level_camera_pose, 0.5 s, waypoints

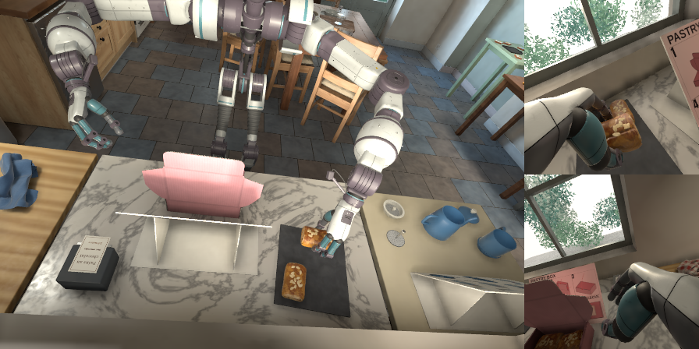R -383 645 657, 72 67 -18, -25 0 -97, 40, tips 22 27 153, 30 88 155, 6 88 154. L 330 785 426, -23 97 4, 16 -1 99, 55, tips 21 -19 153, 29 -94 155, 6 -95 154. Base. Camera 917, 13 75 65, 99 -17 0
R404661414572567482475500403040t500500500i500500500m500500500 L582696357477597504516499599055t500500500i500500500m500500500 B500500500

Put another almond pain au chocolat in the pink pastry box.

L567688383474596508513496599052t500498500i500501500m500500499 B501500500
